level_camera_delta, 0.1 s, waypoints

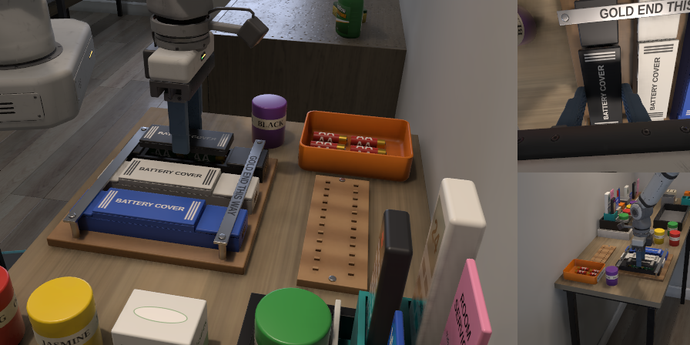R -85 317 593, -1 100 0, -19 0 -98, 45. Camera 376, 1 53 85, 100 -2 0

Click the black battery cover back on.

R500516500500500500489
